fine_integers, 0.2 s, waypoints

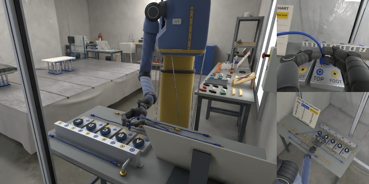R 783 -301 95, 96 -26 -11, -26 -97 0, 2, tips 0 -15 158, 15 6 160, -15 14 160. Base. Camera 1641 -108 605, -93 -15 -34, -16 99 0
78294,-30092,9535,21987,-2894,19717,194,0,-1478,15824,1517,573,16013,-1517,1359,16044,0,0,0

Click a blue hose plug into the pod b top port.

77844,-29794,8864,22122,-3182,19827,0,0,-699,15389,1517,-98,15606,-1517,558,15644,-1,0,-1
